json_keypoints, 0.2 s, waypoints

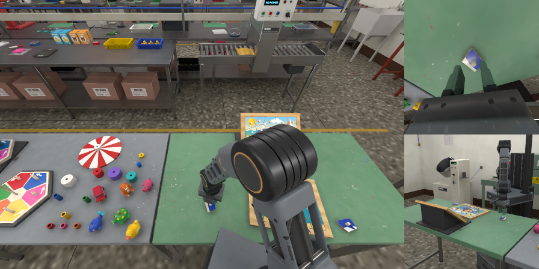R 290 271 65, 0 0 -100, 11 -99 0, 34. Base. Camera 13 197 776, 63 26 -74, 38 -92 0
{"arm": {"points": [290.3, 271.0, 185.0, 287.3, 297.3, 64.9, 293.1, 243.8, 65.1]}, "base": [0.0, 0.0, 0.000]}

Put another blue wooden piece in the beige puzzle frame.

{"arm": {"points": [290.1, 268.8, 172.9, 287.2, 295.2, 52.8, 292.9, 241.6, 53.0]}}
